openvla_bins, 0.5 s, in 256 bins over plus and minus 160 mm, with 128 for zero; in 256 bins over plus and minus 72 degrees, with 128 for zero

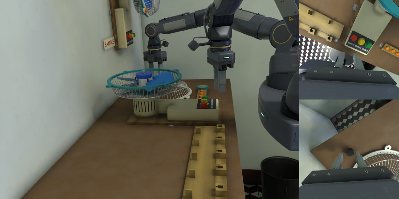R 34 -122 1517, 8 95 31, 80 13 -59, 40. L 226 -40 976, 7 95 31, -13 -30 94, 28. Base. Camera 407, -8 -95 -31

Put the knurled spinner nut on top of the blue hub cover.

127 128 127 128 128 128 92 128 128 128 128 128 128 64 128 128 128
